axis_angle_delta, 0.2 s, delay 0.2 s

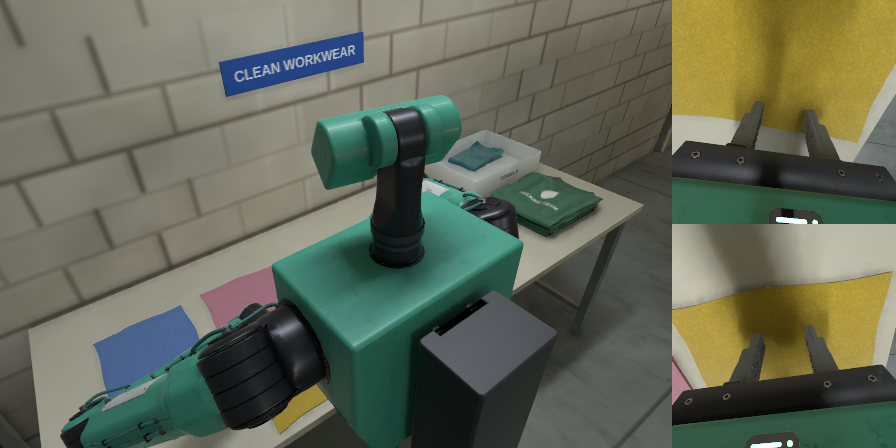R 390 -60 48, 0 1 -100, -100 1 0, 46. L 388 119 46, -1 1 -100, -100 0 1, 46. Base. Camera -309 344 1025, 68 -45 -58, -58 -81 -5

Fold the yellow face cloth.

right position: 0.1 0.0 -0.2; rotation: 0.90 0.44 0.00 0.5
left position: 0.0 0.0 -0.2; rotation: -0.65 -0.73 0.20 0.2
